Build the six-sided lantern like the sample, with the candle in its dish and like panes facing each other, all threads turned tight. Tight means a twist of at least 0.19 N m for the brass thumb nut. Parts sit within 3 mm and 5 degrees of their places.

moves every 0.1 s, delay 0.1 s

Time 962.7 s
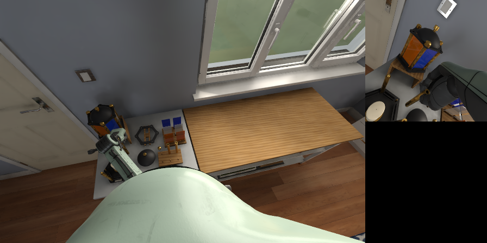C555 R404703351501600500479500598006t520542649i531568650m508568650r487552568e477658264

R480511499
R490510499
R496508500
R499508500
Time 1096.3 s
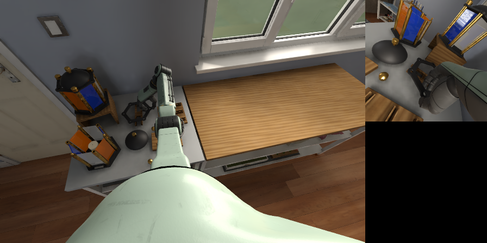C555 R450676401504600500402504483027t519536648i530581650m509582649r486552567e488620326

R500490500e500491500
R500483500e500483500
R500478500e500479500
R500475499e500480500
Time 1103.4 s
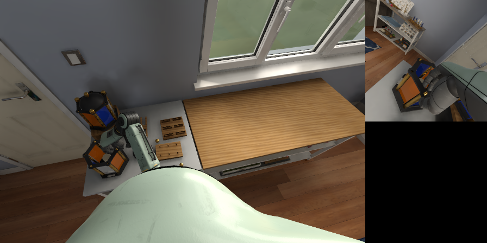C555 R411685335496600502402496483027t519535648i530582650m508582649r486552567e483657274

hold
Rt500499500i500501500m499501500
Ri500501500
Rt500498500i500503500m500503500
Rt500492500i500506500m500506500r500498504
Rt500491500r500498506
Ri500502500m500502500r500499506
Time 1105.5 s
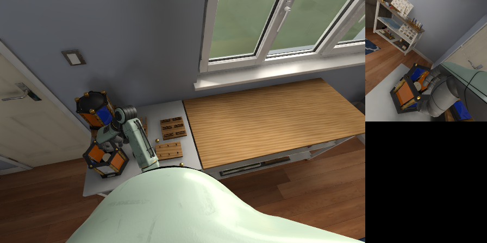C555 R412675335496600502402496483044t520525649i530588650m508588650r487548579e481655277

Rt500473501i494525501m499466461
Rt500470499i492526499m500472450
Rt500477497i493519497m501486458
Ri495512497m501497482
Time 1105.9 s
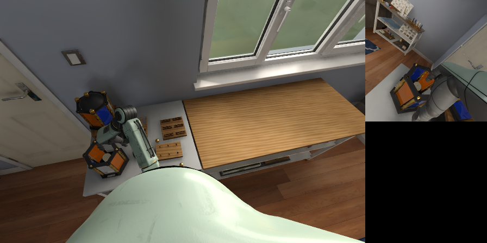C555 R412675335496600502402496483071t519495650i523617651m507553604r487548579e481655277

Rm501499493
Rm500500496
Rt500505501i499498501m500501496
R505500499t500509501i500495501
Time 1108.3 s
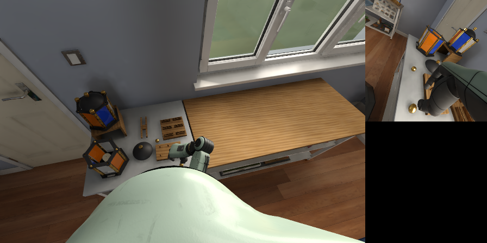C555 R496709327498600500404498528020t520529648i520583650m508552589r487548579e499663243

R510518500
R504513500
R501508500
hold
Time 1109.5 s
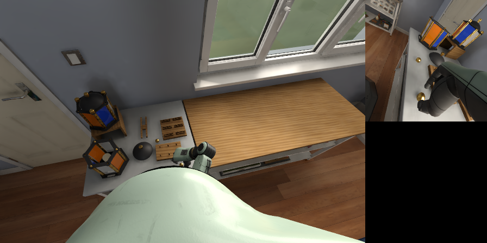C555 R499721327500600500405500530022t519527649i520585650m508552590r487548580e499663243

R500509500
hold
hold
Rt500502500i500498500
Rt500506500i500495500
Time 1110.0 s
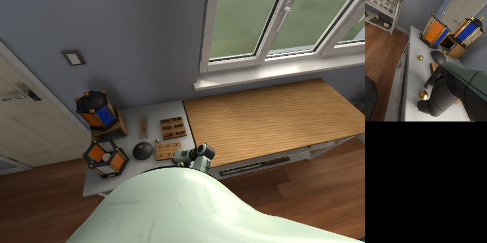C555 R499724327500600500405500530022t519527649i520585650m508552590r487548580e499663243

hold
Rt500505500i500494500
Rt500504500i501494500
Rt500504500i501494500
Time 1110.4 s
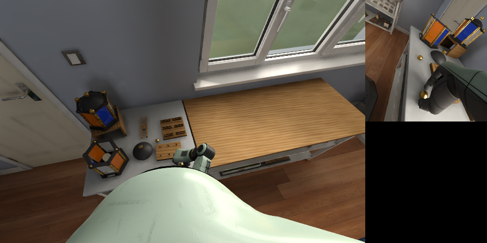C555 R499724327500600500405500530013t520534649i520579650m508552590r487548580e499663243

Rt500504500i501494500
Rt500499500i501494500
Rt500502499i500496499
Rt501506498i501493497m500500497r500500497
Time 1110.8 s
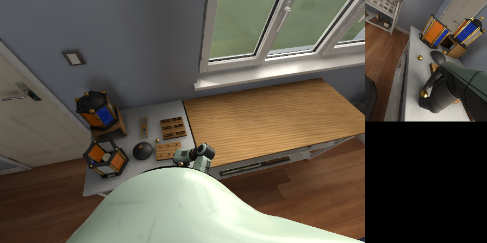C555 R499724327500600500405500530011t520534649i521576651m508552590r487548580e499663243

Rt501510498i501493498m500499496r500500496
R500495500i501493498
R498489500m500500496r500500497
R492484501t500507498i501492498m500500496r500500497
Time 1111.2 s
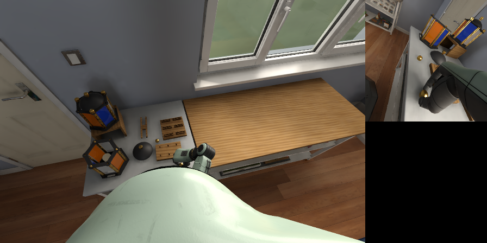C555 R499722327500600500405500530008t520536649i521575650m508552586r487548576e499663243

R483481502500498500500m500500496r500500497
R472479503500496500500m500500496r500501497
R463478503500496500500m500500496r500501497
R457476503500496501500
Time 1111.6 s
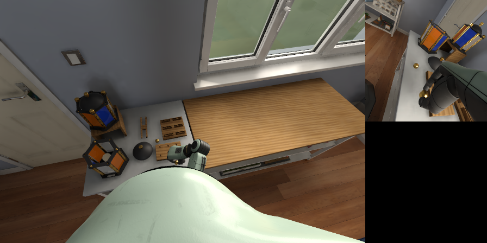C555 R490714328501600500404500527009t519536648i521575650m508552581r487549572e498663242

R456475504500495501500m500500497r500501497
R455475504500494501500
R455476504500495501500t501508498m500501498r500501498
R455476504500495501500
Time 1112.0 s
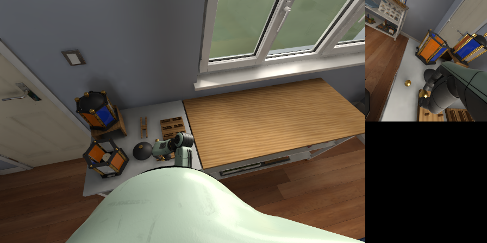C555 R468702330501600500402501518009t519536648i521575650m508552577r487550569e499663245

R455475505500495501500m500502499r500501499
R454475505500495502500
R454475505500495502500
R455475504500495501500
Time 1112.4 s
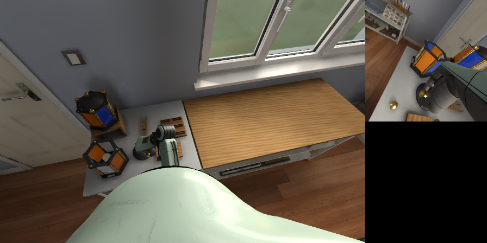C555 R450692331501600500401501512010t519536648i521575650m508554576r487551568e498662252

R455475504500495501500
R455475504500495501500
R455475505500495501500
R456476505499495501500
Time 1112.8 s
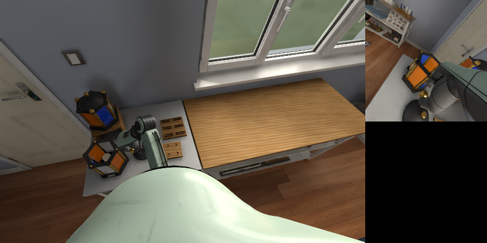C555 R431681333501600501400501504010t519536648i521575650m508554576r487551568e492660263

R459478504499495501500
R467483503500496501500
R476490502500497501500
R486500501
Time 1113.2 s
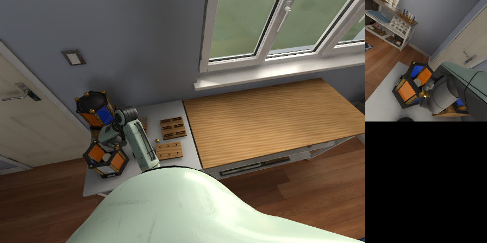C555 R414673335501600500400501497010t519536648i521575650m508554576r487551568e482656274

R493508501
R497510501
R499507500
R500504500
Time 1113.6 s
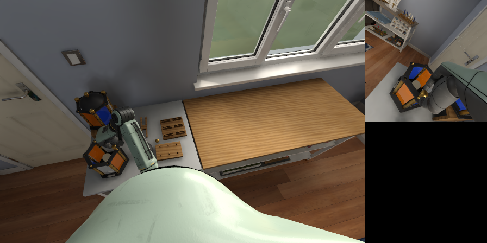C555 R411676335500600500400500496010t519536648i521575650m508554576r487551568e481656275

hold
hold
hold
R500500500
R500503500
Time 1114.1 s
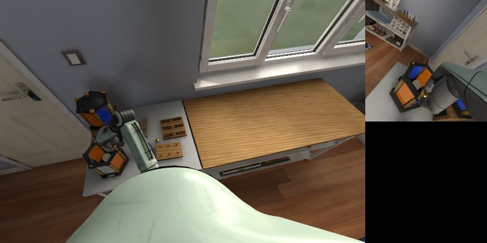C555 R411677335500600500400500496010t519536648i521575650m508554576r487551568e481656275

R501505500
R501506500
R500506500
R500505500
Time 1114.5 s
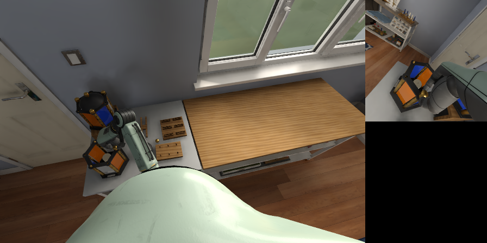C555 R411679335500600500400500496010t519536648i521575650m508554576r487551568e481656274

R500504500
R500503500t502507499
R500502500
hold
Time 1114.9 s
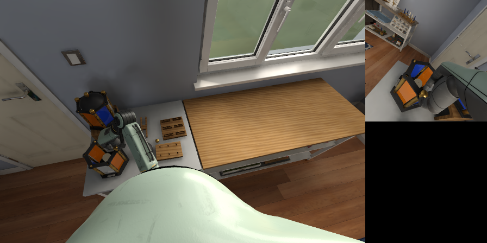C555 R411681336500600500400500496010t520535649i521575650m508554576r487551568e481657274

hold
Rt501503499i501497499m500500501r500500501
Rt500496500i500504500m500500503r500499502
Rt498495500i502505500m500500504r500499503
Rt492498500i507503500r500499503
Rt486503500i513497500m500500503r500500503
Rt484508500i514493500
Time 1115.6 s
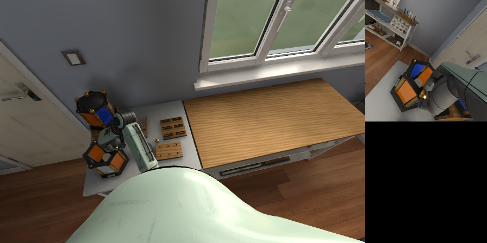C555 R411681335500600500400500496016t518531649i524579650m508554580r487550571e482657273

Rt489509500i510492500m500500502r500500502
Rt498509500i503492500
Rt505509499i497491498m500500501
Rt508509499i494490497m500500501r500500501
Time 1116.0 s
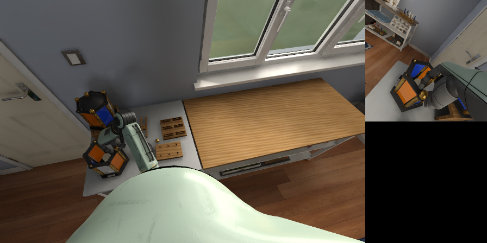C555 R411681335500600500400500496001t503541649i538569650m508554582r487550573e482657273

Rt508506500i495494498
Rt508505500m500500501
Rt509504499i496496498r500500501
Rt510504499i495496498
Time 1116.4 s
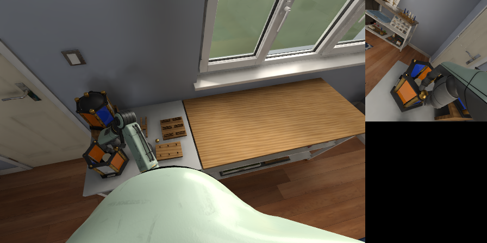C555 R411681335500600500400500496000t505542649i534568650m508554583r487550574e482657274

Rt511504499i493496498
Rt512505498i493496498m500500501
Rt511506498i493495498
Rt511508498i495494498
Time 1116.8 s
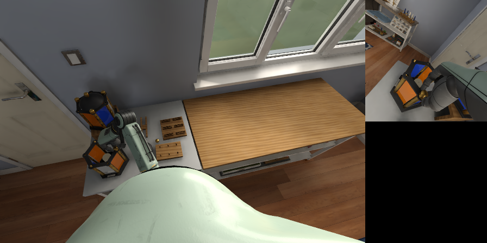C555 R411681335500600500400500496007t511537649i528572650m508554584r487550575e482657273

Ri496493498
Rt504499500i497502500
Rt503496500i499505500
Rt501496499
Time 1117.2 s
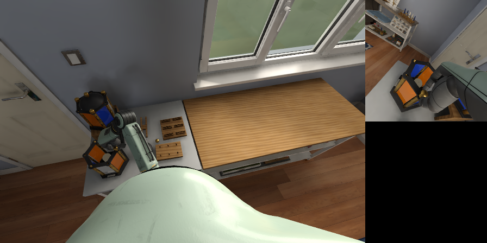C555 R411681335500600500400500496010t518535649i521574651m508554584r487550575e482657273

Rt496497499i505503499
Rt489501500i511499500
Rt484506500i515494500
Rt486509500i513492500
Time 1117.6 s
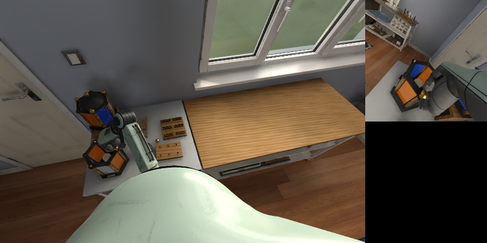C555 R411681335500600500400500496015t512532649i529578650m508554584r487550575e482657273

Rt493509499i505492499
Rt502510500i498491499
Rt507510499i494490498
Rt509506500i495493498
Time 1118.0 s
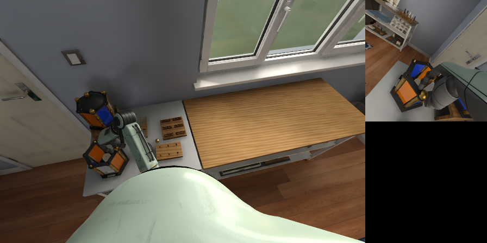C555 R411681335500600500400500496001t503541649i537569650m508554584r487550575e482657274

hold
Rt509504500i496496498
Rt510504499i495496498
Rt511504499i494497498
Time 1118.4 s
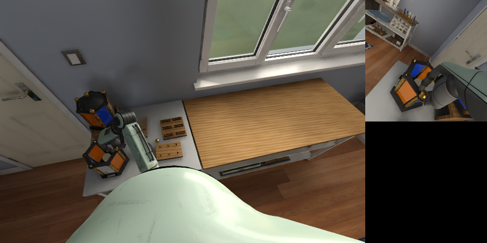C555 R411681335500600500400500496000t506541649i534568650m508554584r487550575e482657274

Rt512505499i493496498
Rt512506498i493495497
Rt512507498i494494498
Ri496493497
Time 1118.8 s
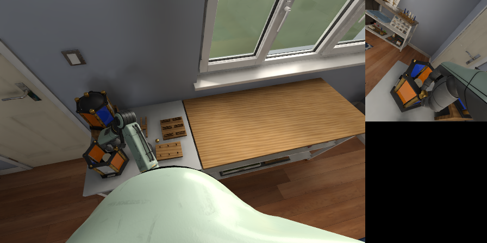C555 R411681335500600500400500496008t513537649i527573650m508554584r487550575e482657274

Rt505499500i497501500
Rt502497500i498503500
Rt502495499i499505500
Rt498497500i502504500
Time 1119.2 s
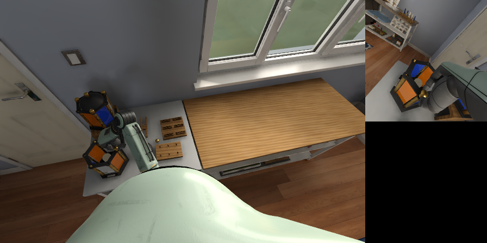C555 R411681335500600500400500496012t519534649i522575650m508554584r487550575e482657273

Rt491500500i508501500
Rt486505500i514496500
Rt485508500i515492500
Rt491509500i509492500
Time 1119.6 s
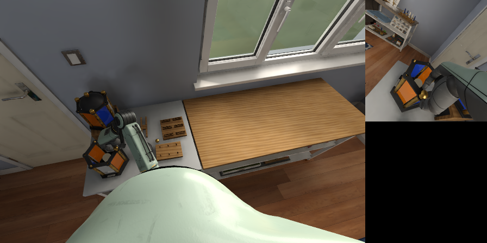C555 R411681335500600500400500496013t509534649i532576650m508554584r487550575e482657273

Rt499509500i501491499
Rt506510499i495490498
Rt508509499i494490498
Rt508505500i496495499
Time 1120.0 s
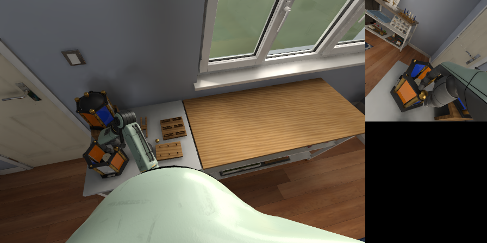C555 R411681335500600500400500496000t504542649i536567650m508554584r487550575e482657273

Rt508504499i496496498
Rt509504499i495496498
Rt510504499i494497498
Rt511505499i494496498
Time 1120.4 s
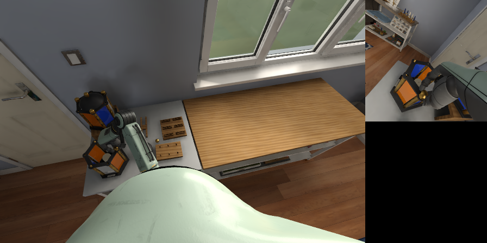C555 R411681335500600500400500496002t507540649i533568650m508554584r487550575e482657274

Rt512506498i494496497
Rt512507497i494495497
Rt511508497i495494497
Ri496493498
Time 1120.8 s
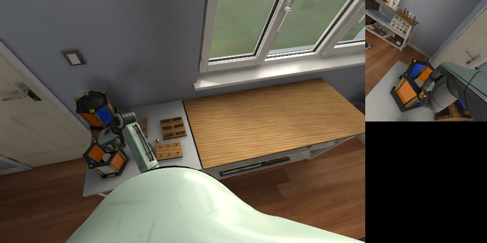C555 R411681335500600500400500496009t514536649i526573650m508554584r487550575e482657273

Rt503499500i497502500
Rt501496500i499505500
Rt500496500i501505500
Rt494498500i506502500
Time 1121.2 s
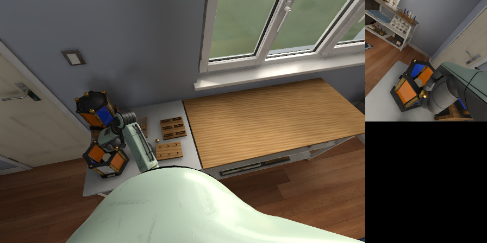C555 R411681335500600500400500496012t519534649i521576650m508554584r487550575e482657273

Rt488502500i512498500
Rt484507500i515493500
Rt488509500i512492500
Rt495509500i504492500
